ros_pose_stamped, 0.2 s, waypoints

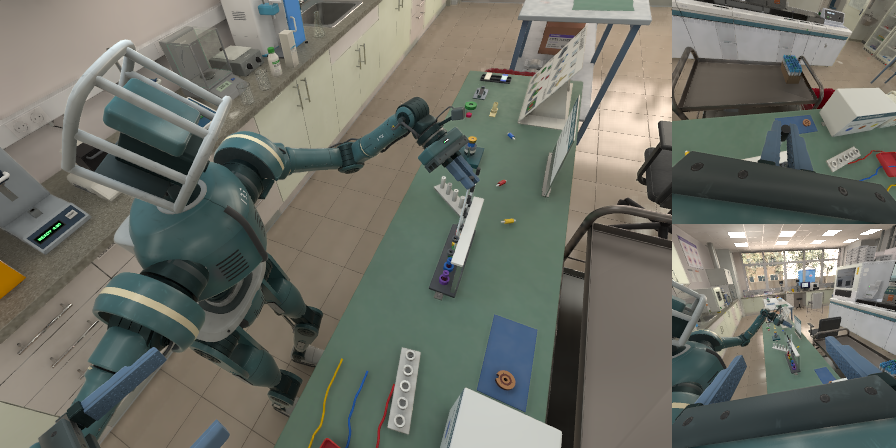R 308 -332 602, 38 92 -10, 92 -36 15, 110. L 591 259 382, 73 -46 -51, -53 -84 0, 10. Base. Camera 512 -354 924, -27 60 -75, 95 28 -12
right_pose: {position: {x: 0.3082, y: -0.3316, z: 0.6019}, orientation: {x: -0.584, y: -0.460, z: -0.583, w: 0.329}}
right_gripper: {position: 0.1100}
left_pose: {position: {x: 0.5911, y: 0.2587, z: 0.3816}, orientation: {x: 0.835, y: -0.242, z: 0.474, w: 0.138}}
left_gripper: {position: 0.0100}
base: {forward: 0.0000, left: 0.0000, turn_left: 0.000}

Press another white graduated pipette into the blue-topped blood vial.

right_pose: {position: {x: 0.3082, y: -0.3316, z: 0.6022}, orientation: {x: -0.584, y: -0.460, z: -0.583, w: 0.329}}
left_pose: {position: {x: 0.5908, y: 0.2597, z: 0.3756}, orientation: {x: 0.836, y: -0.242, z: 0.474, w: 0.137}}
left_gripper: {position: 0.0000}
base: {forward: -0.0001, left: -0.0001, turn_left: 0.000}
